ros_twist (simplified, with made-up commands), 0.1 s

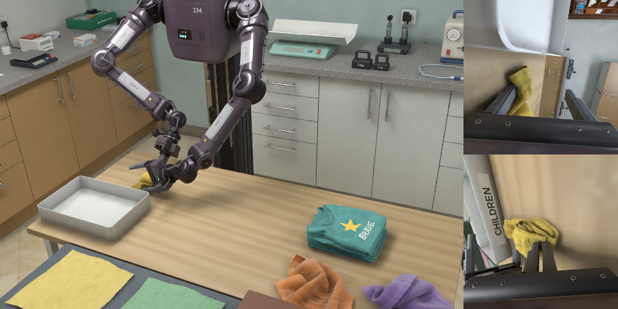R 402 -31 28, 71 -2 -71, -71 2 -71, 5. L 519 -34 55, 11 -94 -31, 4 -31 95, 86. Base. Camera 1709 1064 985, -76 -45 -47, -48 87 -5

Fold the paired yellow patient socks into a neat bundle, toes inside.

right_twist: {linear: {x: 0.000, y: 0.000, z: 0.000}, angular: {x: 0.00, y: 0.00, z: 0.00}}
right_gripper: {position: 0.008}
left_twist: {linear: {x: -0.001, y: 0.006, z: 0.001}, angular: {x: 0.00, y: 0.00, z: 0.00}}
left_gripper: {position: 0.084}
cmd_vel: {linear: {x: 0.000, y: 0.000}, angular: {z: 0.00}}
